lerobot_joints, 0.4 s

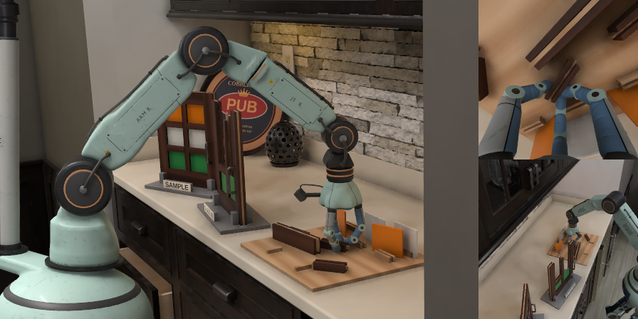R joints 42 34 91 7 49 -48, 392 -364 25, 0 1 -100, 100 3 0, 12, tips 0 -20 146, 6 9 142, -6 9 142. Torso joints 282. Base. Camera -1045 -1320 615, 74 64 -22, 65 -76 -5
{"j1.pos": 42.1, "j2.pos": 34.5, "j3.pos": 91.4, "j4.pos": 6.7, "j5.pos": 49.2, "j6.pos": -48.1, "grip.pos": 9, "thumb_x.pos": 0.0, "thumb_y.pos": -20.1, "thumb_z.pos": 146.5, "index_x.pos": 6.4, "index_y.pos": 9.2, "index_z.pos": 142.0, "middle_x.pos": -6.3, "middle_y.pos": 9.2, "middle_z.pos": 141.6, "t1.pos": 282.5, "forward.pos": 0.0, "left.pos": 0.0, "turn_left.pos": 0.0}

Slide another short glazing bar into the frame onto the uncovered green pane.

{"j1.pos": 42.3, "j2.pos": 32.3, "j3.pos": 90.3, "j4.pos": 6.4, "j5.pos": 52.4, "j6.pos": -47.9, "grip.pos": 0, "thumb_x.pos": 0.0, "thumb_y.pos": -2.2, "thumb_z.pos": 138.1, "index_x.pos": -2.3, "index_y.pos": -0.8, "index_z.pos": 135.5, "middle_x.pos": 1.7, "middle_y.pos": -0.8, "middle_z.pos": 135.6, "t1.pos": 282.5, "forward.pos": -0.1, "left.pos": 0.1, "turn_left.pos": 0.0}
